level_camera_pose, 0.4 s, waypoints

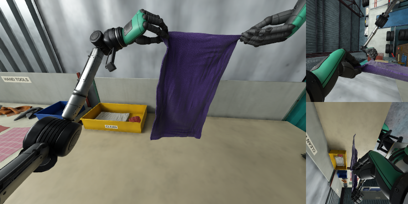R 302 -32 392, -78 26 57, 8 95 -31, 0, tips 14 41 124, 23 50 126, 3 50 126, -13 47 122, -28 49 110. L 39 -36 410, 92 17 35, -38 62 69, 0, tips 14 -36 125, 19 -53 126, 4 -50 126, -13 -47 122, -28 -49 110. Base. Head 6 24. Camera 1396, 0 46 89, 100 1 0
R575492348422526557508595469000t500500500i500500500m500500500r500500500l500500500 L510491353592517535462562569000t500500500i500500500m500500500r500500500l500500500 B500500500 E500500

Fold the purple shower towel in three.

Rt503521491i497486494m501495498l500501500 Lt503476490i500515494m500507496
